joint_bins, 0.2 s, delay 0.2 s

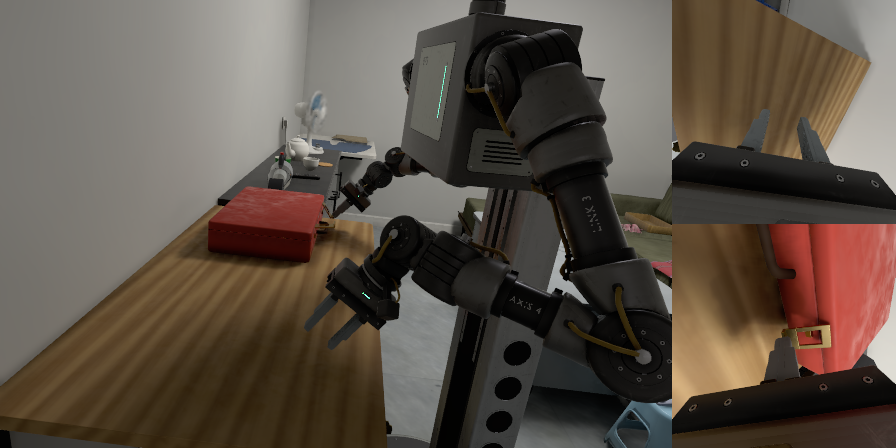R joints -42 27 54 96 -54 -13 -52, 215 -643 55, 64 -9 -76, 75 -11 65, 0. L joints -22 37 -19 142 -21 -74 145, 322 251 119, 57 -9 -82, 81 -13 57, 40. Torso joints 864. Base. Camera 398 898 520, -11 -94 -31, -99 9 10

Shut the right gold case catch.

133 125 129 123 128 131 120 0 127 127 129 128 127 129 127 92 128 128 128 128
